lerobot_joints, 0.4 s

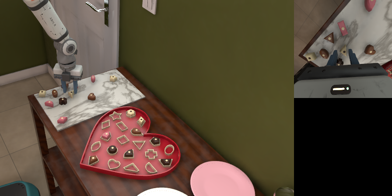R joints -18 34 122 0 24 -44, 478 137 820, 0 0 -100, 89 -46 0, 36. Torso joints 482. Base. Camera 270 -938 1657, 38 68 -63, 90 -43 8
{"j1.pos": -18.2, "j2.pos": 33.5, "j3.pos": 122.2, "j4.pos": -0.3, "j5.pos": 24.1, "j6.pos": -44.0, "grip.pos": 32, "t1.pos": 482.3, "forward.pos": 0.0, "left.pos": 0.0, "turn_left.pos": 0.0}

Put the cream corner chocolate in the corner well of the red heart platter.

{"j1.pos": -18.1, "j2.pos": 34.9, "j3.pos": 122.1, "j4.pos": -0.2, "j5.pos": 22.8, "j6.pos": -44.1, "grip.pos": 32, "t1.pos": 482.4, "forward.pos": -0.1, "left.pos": 0.0, "turn_left.pos": 0.0}
